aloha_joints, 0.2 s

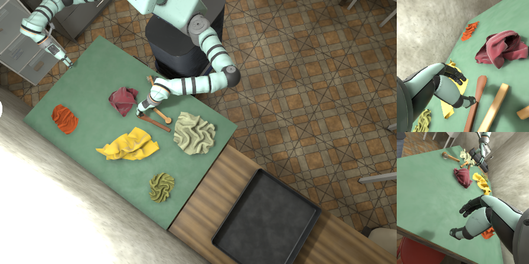R joints 92 71 -37 81 145 -106 -12, 637 -244 92, 0 0 -100, 18 98 0, 40, tips 13 13 105, 18 66 105, 3 66 105. L joints 114 91 -73 112 109 -67 42, 616 233 87, 2 0 -100, -88 48 -2, 41, tips 13 -13 104, 18 -66 105, 3 -66 105. Torso joints 40. Base. Camera 797 667 1245, -20 -15 -97, -57 82 -1
[1.988, 1.582, -1.281, 1.954, 1.905, -1.169, 0.732, 0.50, 0.013, -0.013, 0.104, 0.018, -0.066, 0.105, 0.003, -0.066, 0.105, 1.612, 1.234, -0.648, 1.409, 2.530, -1.848, -0.202, 0.50, 0.013, 0.013, 0.105, 0.018, 0.066, 0.105, 0.003, 0.066, 0.105, 0.040, 0.000, 0.000, 0.000]

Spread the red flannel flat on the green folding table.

[2.015, 1.555, -1.302, 1.862, 2.031, -1.174, 0.538, 0.50, 0.013, -0.013, 0.104, 0.017, -0.066, 0.106, 0.003, -0.066, 0.105, 1.613, 1.235, -0.648, 1.410, 2.531, -1.849, -0.201, 0.50, 0.013, 0.013, 0.105, 0.018, 0.066, 0.105, 0.003, 0.066, 0.105, 0.039, 0.000, 0.000, 0.000]
